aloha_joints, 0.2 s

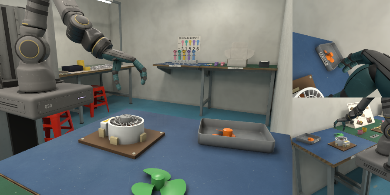R joints -44 10 -53 130 -78 -28 53, 494 18 961, 28 -2 -96, 85 46 24, 60, tips 12 3 104, 20 76 105, 5 76 106. Torso joints 542. Base. Camera 853 -492 1064, -50 84 -23, 86 51 -1
[-0.763, 0.169, -0.927, 2.273, -1.360, -0.489, 0.929, 0.74, 0.012, 0.003, 0.104, 0.020, 0.076, 0.105, 0.005, 0.076, 0.106, 0.542, 0.000, 0.000, 0.000]

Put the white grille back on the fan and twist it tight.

[-0.727, 0.141, -0.934, 2.263, -1.457, -0.665, 0.786, 0.75, 0.013, 0.003, 0.104, 0.020, 0.076, 0.105, 0.006, 0.076, 0.106, 0.542, 0.000, 0.000, 0.000]
